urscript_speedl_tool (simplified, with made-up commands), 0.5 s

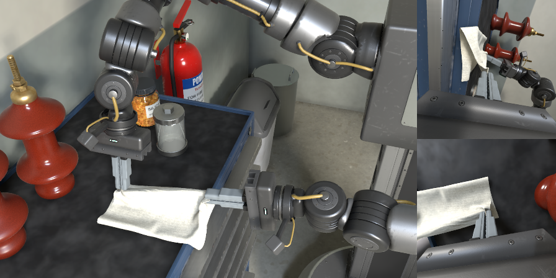R -197 615 639, -7 98 -20, -96 -1 29, 2. L -14 604 582, -95 12 27, -12 -99 3, 2. Camera 656, -2 62 78, 100 4 0

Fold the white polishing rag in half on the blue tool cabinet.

right: speedl(in_tool([-0.023, -0.001, 0.037, 0.01, 0.00, 0.00]), a=5)
right: rq_move(254)
left: speedl(in_tool([-0.016, -0.043, 0.005, 0.00, 0.00, 0.00]), a=5)
left: rq_move(255)
